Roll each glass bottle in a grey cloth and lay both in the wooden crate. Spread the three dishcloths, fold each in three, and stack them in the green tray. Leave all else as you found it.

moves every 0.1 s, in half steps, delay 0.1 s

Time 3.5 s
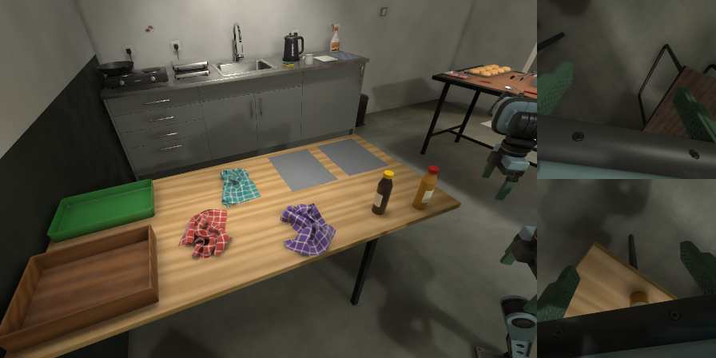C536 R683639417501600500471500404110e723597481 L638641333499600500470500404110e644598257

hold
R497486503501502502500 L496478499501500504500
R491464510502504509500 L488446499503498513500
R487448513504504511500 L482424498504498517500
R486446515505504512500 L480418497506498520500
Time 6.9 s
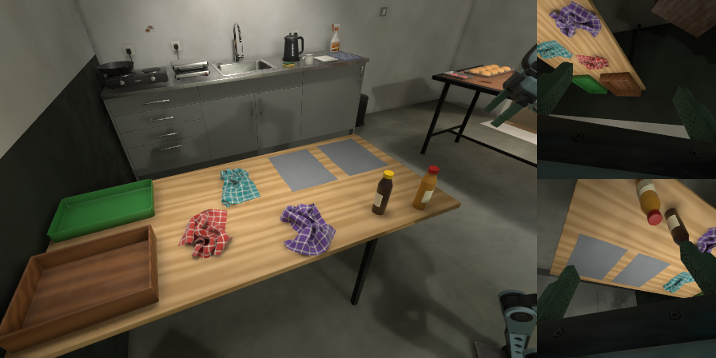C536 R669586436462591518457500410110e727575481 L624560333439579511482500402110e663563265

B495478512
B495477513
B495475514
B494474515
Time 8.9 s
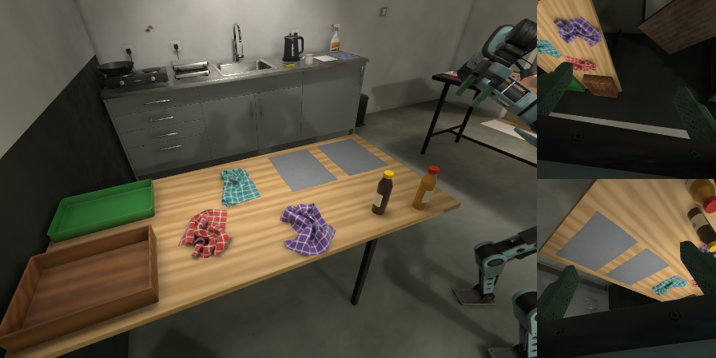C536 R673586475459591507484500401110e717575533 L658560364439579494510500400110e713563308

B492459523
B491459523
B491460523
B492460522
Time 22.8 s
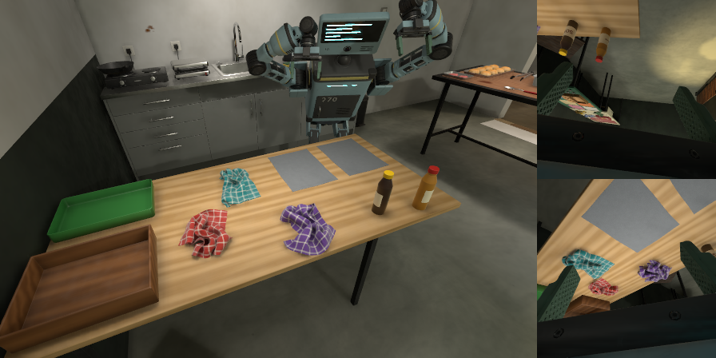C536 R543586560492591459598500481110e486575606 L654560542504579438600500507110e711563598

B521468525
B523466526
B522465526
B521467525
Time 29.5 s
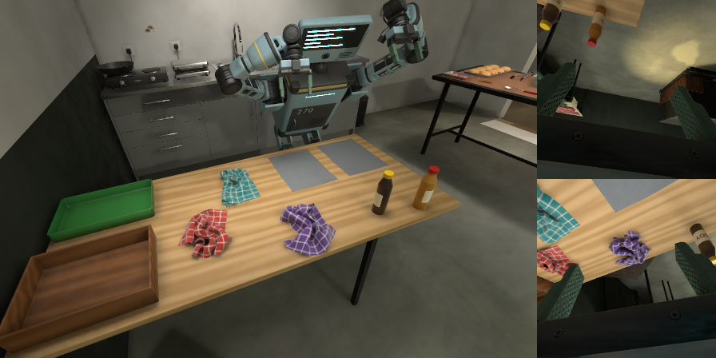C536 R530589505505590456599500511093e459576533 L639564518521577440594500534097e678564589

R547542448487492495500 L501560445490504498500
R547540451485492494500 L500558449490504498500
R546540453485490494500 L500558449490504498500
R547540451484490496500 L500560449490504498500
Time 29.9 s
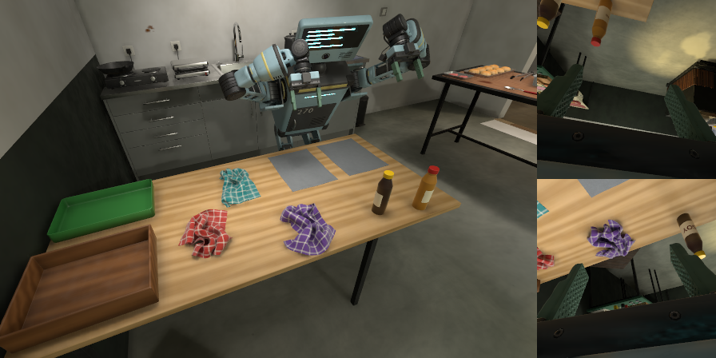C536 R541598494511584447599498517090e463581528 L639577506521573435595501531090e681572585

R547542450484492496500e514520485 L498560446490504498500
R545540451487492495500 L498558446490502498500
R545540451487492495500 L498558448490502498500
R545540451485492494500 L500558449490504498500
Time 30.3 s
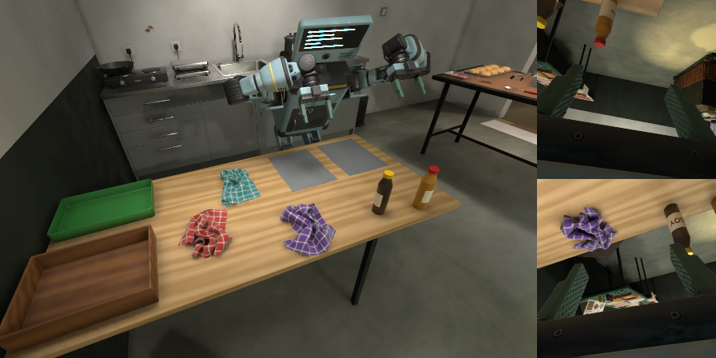C536 R551607483517578440597497524090e467586525 L639590495521568429596501529090e682580581

R547540451484490496500 L500560447490504498500e501528486
R547540451486490497500 L500560447490504498500
R546540453487492495500 L500558449490504498500
R544540453485492494500 L500558449490504498500
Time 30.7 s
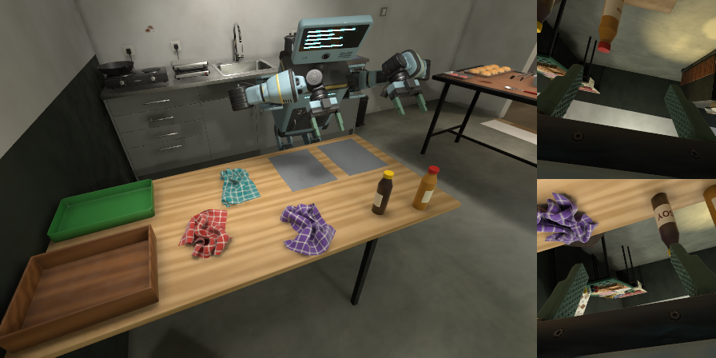C536 R561615473524571434595496531090e472592521 L639603483520562424596501526090e682586577

R547538451485490494500 L500558447490504498500
R547538451484492496500 L500558447490504498500
R546540453484492496500 L500558449490504498500
R546540453487490495500 L500558449490502498500
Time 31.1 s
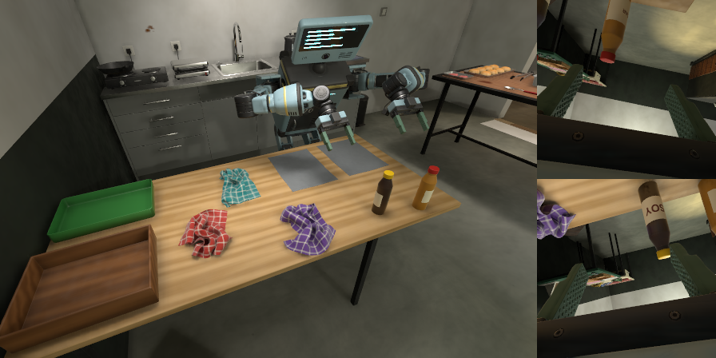C536 R571624463531563428593497537090e478598517 L639615472519556420597501523090e681594573

R544540453487490495500 L498560448490502498500
R544538453485492494500 L498558448490504498500
R546538453485492494500 L500558449490504498500
R546540453486492497500 L502558447490504498500
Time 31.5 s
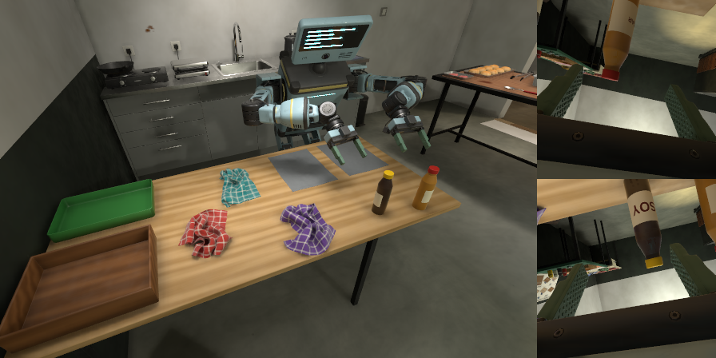C536 R581633453538554425590497543090e485606515 L639628460518550415598501521090e678603568

R546540453486492497500 L500558449490504498500
R546538453485490494500 L500558449490504498500
R541536456487492495500 L499554452490502498500
R525522473492496498500 L499534471
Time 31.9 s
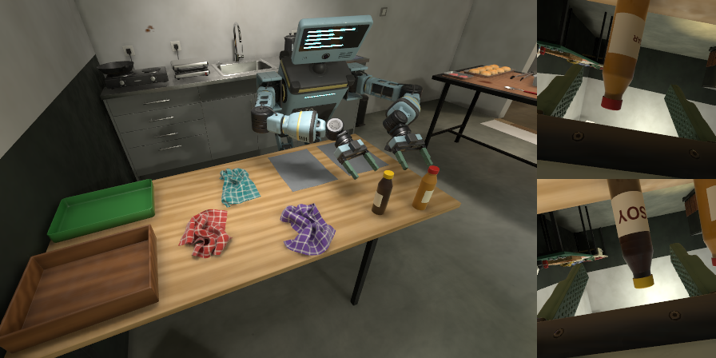C536 R591641443544545422587499549090e493613514 L639641449516544412598500518090e673611563

R508506492496498499500
hold
L502498500
hold
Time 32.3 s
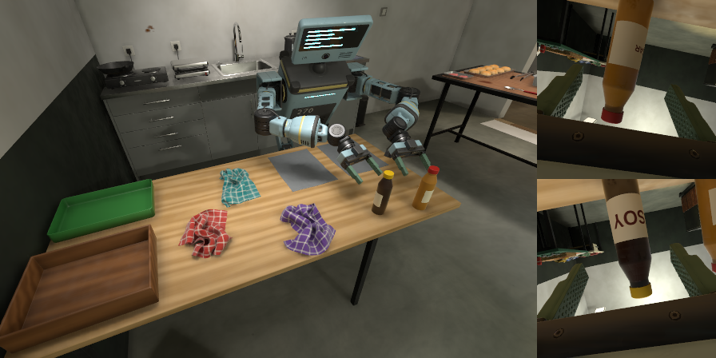C536 R593643440546542422586500551090e497616514 L638643447516543411598500518090e670614562

hold
R509506488500500500497 L501506486500502500497
R516514475 L505512472498502500494
R519518472 L506518465
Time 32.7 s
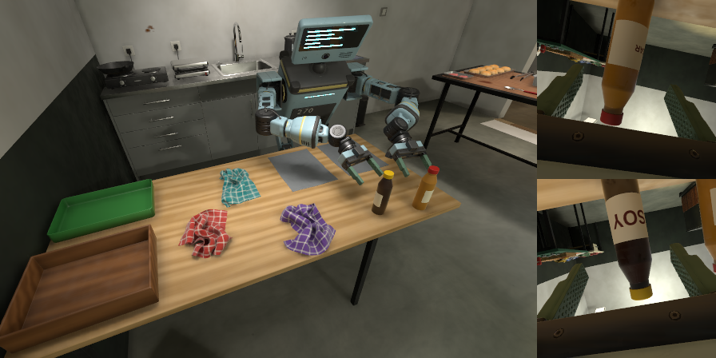C536 R594644439546542422586500551087e498616513 L639644445516542411598500518084e669615561

R519518472500500500494 L506518465500500498497
R519516474 L504516464
R519516474500500500497 L506516466500500500497
R519516472 L506516466
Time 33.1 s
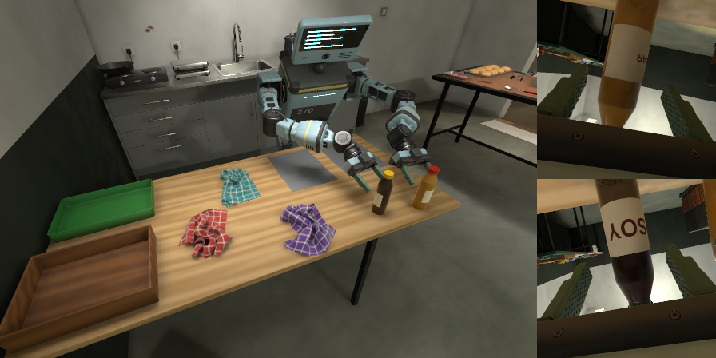C536 R599648433546542422586500551078e505618514 L640648437516542411598499518078e663617557

R519516472500500500497 L506516466500500500497
R519516474 L506516465
R516514475 L506516466
R510508484 L503510480
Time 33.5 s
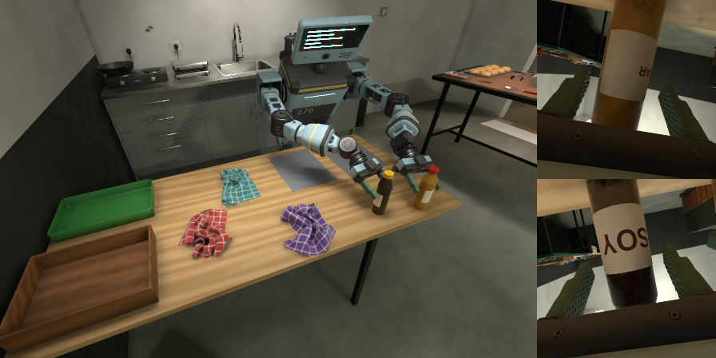C536 R603651427546543422586500551075e514619515 L642652429516543411598500517075e654619553

L501502494
hold
R500500500498502500488 L500498500498500500488
hold
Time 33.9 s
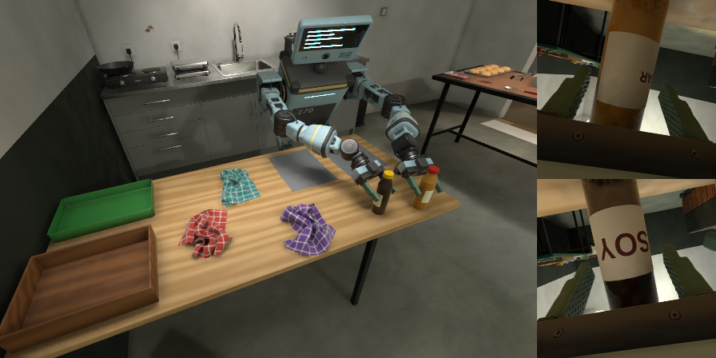C536 R603652425546542422586500551072e518620515 L642652428516542411598500517075e650619552

R500502500500500500500 L500502500500500500500
hold
hold
hold
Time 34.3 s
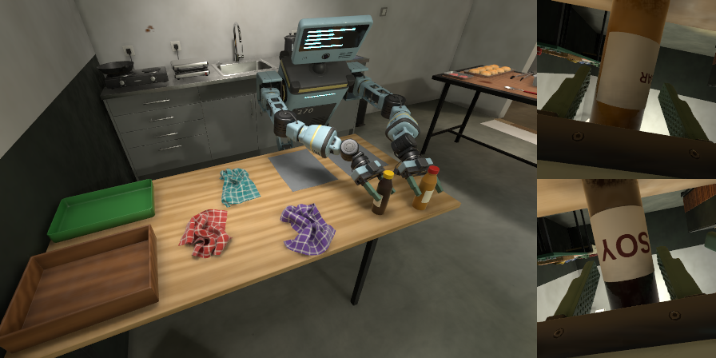C536 R603652425546542422586500550063e518620516 L642652428516542411598500518070e650619552

hold
hold
R500500500500500500489 L498500500500500500489
hold
L502500500
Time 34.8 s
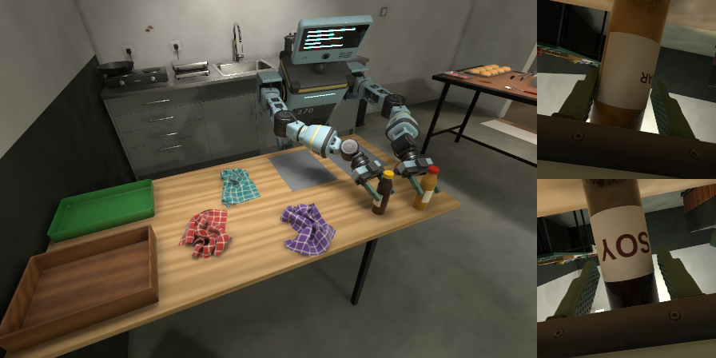C536 R603652425546542422586500550062e518620516 L642652428516542411598500517052e650619552

hold
hold
R500500500500500500495 L500500500500500500495
hold
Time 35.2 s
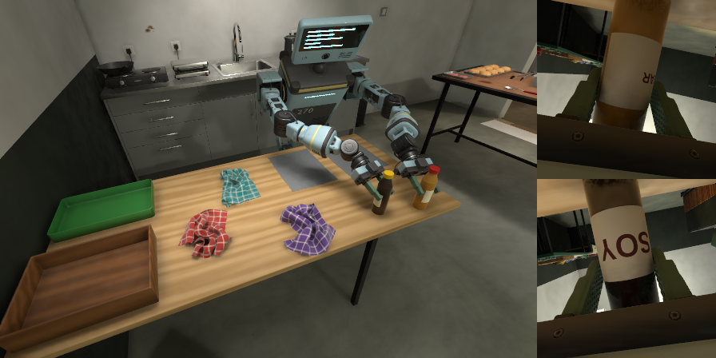C536 R603652425546542422586500550052e518620516 L642652428516542411598500517052e650619552

R500500500500500500493 L500500500500500500493
hold
R500500500500500500490 L500500500500500500490
R500500500500500500490
R500500500500500500490
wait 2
R494484507 L498484508
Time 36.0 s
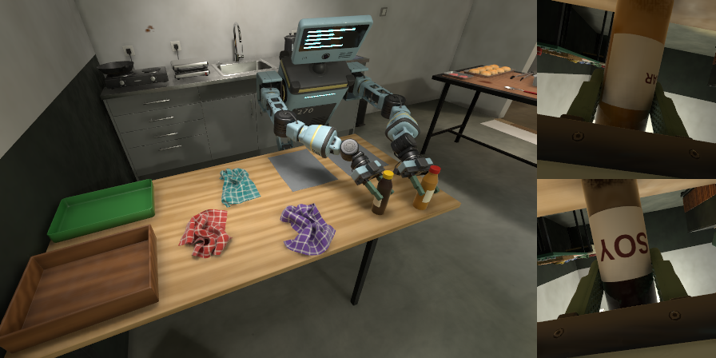C536 R604652425546542422586500550047e518620515 L642652428516542411598500517047e650619552

R491468512502500500500 L496468516
R488456518 L495456521
R484460523502500499500 L492460525501498502500
R477474525509508496500 L491474531506492510500
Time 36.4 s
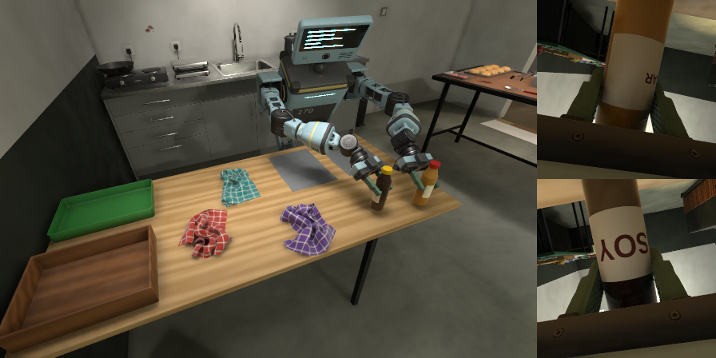C536 R602647427546543422586500550047e513617514 L641647430516542411598500518047e655617553

R475482529516514494500 L487482538508486516500
R471490534520516493500 L485490544512482519500
R469494536523518491500 L485492548512482519500
R469496536523518491500 L483496547512482519500
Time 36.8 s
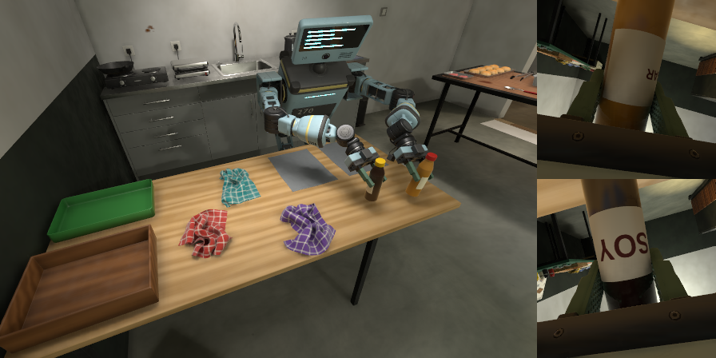C536 R596643434541549423590492543047e506614513 L639643438520549415596508527047e660613555

R469496536520518493500 L485496548511482521500
R468498538520518493500 L485496548511482521500
R468496538523518491500 L482496549512482519500
R468496538523518491500 L483498547512482519500
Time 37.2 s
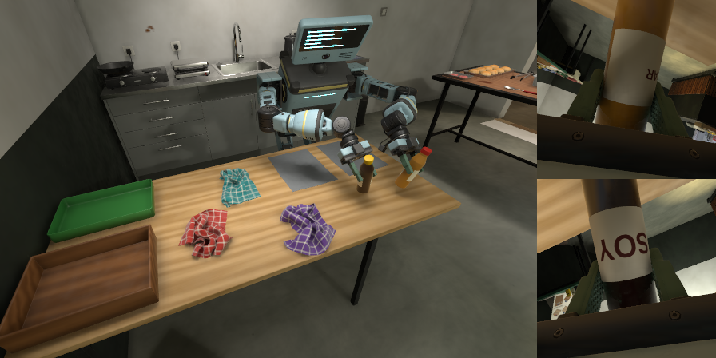C536 R589643441534559427594481528047e500612513 L635643448522559423589520540047e664611557

R470498538523518491500e477488501 L483500547511482521500
R470504538522518493500e479488501 L482502549511482521500
R470506540522518493500 L482504549512482519500
R468506540521518491500 L483506547512482519500
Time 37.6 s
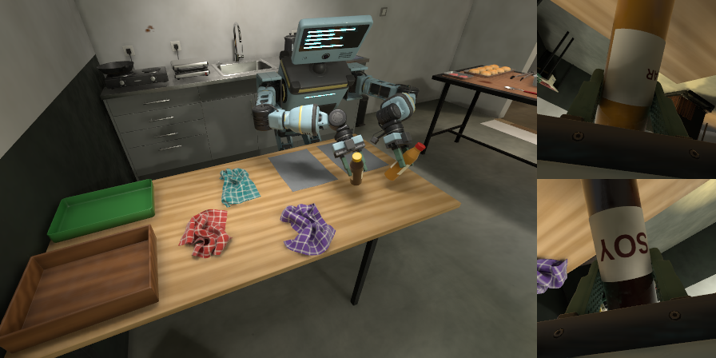C536 R583643449528569434595472511047e495610513 L632643459522569431579528554047e666611559

R468508538521518491500 L482508549511482521500
R468508538522518493500 L482508549511482521500
R470508540522518493500 L482508549512482519500
R470508538523518491500 L482508549512482519500
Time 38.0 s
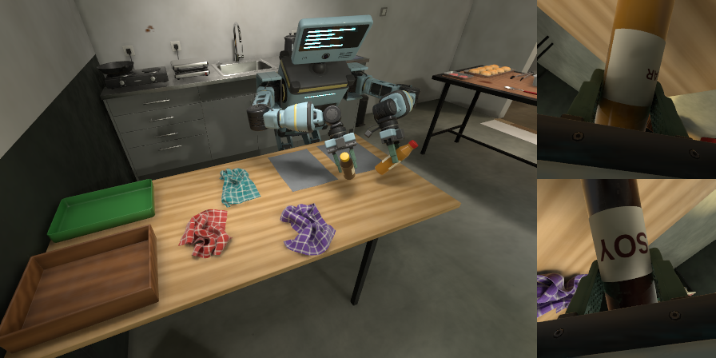C536 R576645458524578442594466493047e490611514 L628645469520578440566534566047e668611560

R470508538523518491500 L480506549511482521500
R470508540522518493500 L481506547511482521500
R472506541520518493500 L482508549512482519500
R470506540520518493500 L482508549512482519500
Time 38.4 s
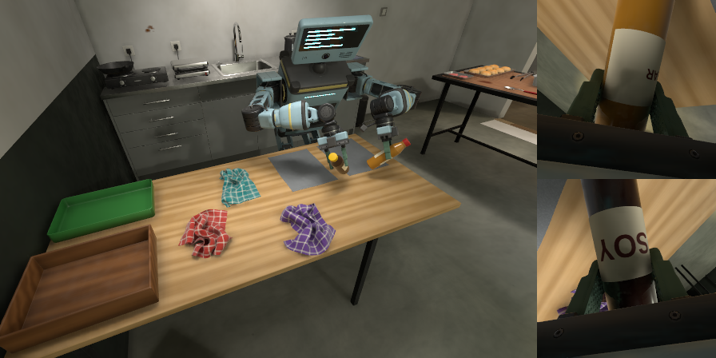C536 R569647466522585452589463474047e484612515 L624647479515585449551537577047e670613562

R470508540523516491500 L480506549512484519500
R470508538523516491500 L480508549512484519500
R472510539522518493500 L480510549511482521500
R472512541522518493500 L481512547513482522500
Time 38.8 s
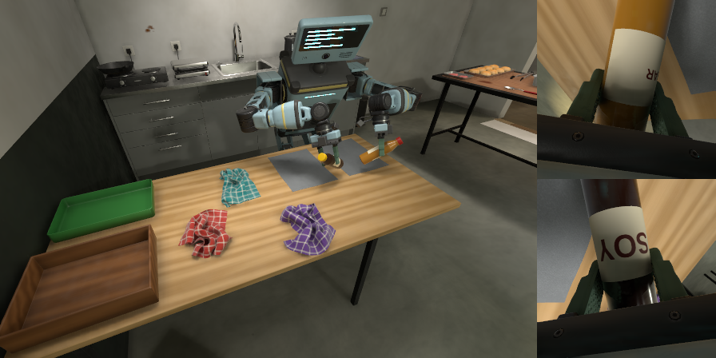C536 R563649475522591464583463457047e478614516 L620649490508591458535537586047e672616563

R472514541523518491500 L481512547512482519500
R470516540523518491500 L480514549512482519500
R470516540522518493500 L480516549511482521500
R472518541522516493500 L480518549511482521500
